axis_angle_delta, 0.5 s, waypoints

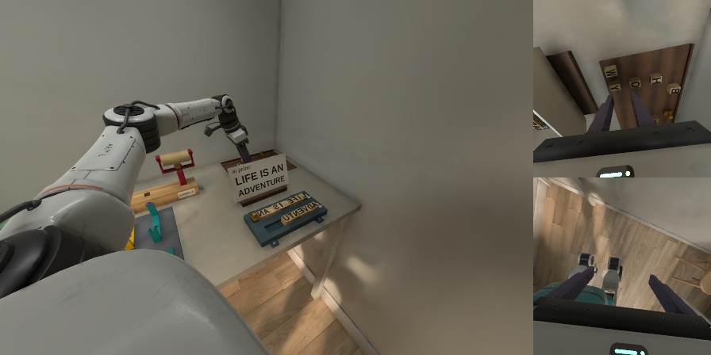R 271 -182 227, 0 0 -100, 0 -100 0, 128. L 550 600 78, 31 -9 -95, 27 96 0, 39. Base. Head 45 34. Camera 130 63 452, 59 59 -55, 71 -70 0

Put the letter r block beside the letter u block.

right position: 0.2 0.0 -0.1; rotation: 0.03 1.00 -0.06 0.2
left position: 0.1 0.0 -0.2; rotation: 0.69 0.72 0.02 0.5
base: 11.8 0.0 -0.1
head: -0.1 0.0
